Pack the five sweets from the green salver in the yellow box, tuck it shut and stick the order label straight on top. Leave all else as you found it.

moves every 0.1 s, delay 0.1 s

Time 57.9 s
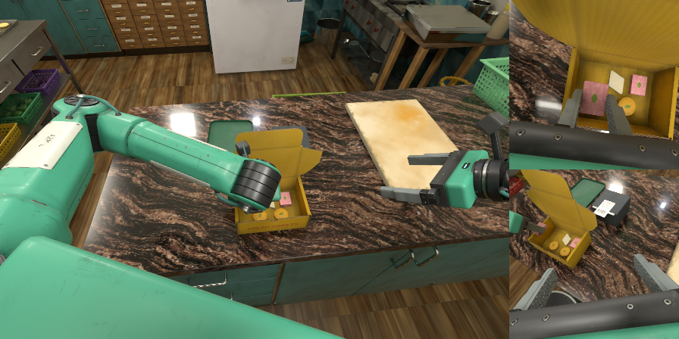C551 R575602328446564555572500570110e656593226 L499638335494589545599500512034e416583343 E517551

hold
hold
L499504503
L498510507
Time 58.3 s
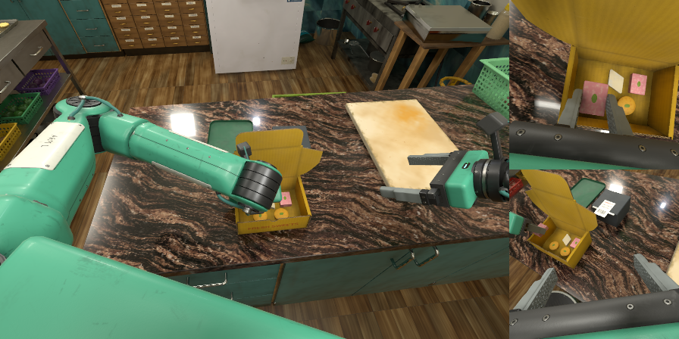C551 R575602328447564555572500570110e657593226 L499639336494589545599500512034e416584343 E517551

L497519513e494502497
L496526517
L496529518
L497529515
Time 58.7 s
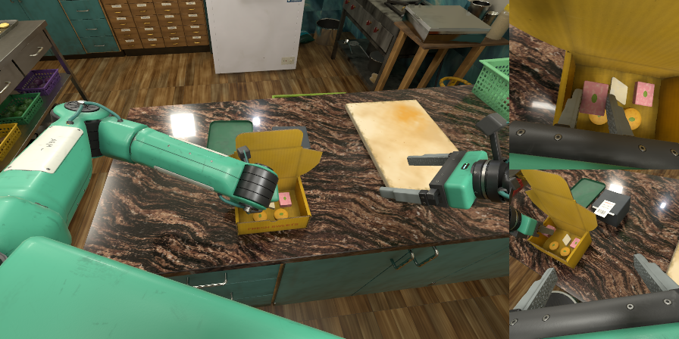C551 R575602328446564555572500570110e657593226 L498650343494589545599500512034e413587341 E517551

L498524510
L498519505
L498513501500499500500
L499507499500499500508
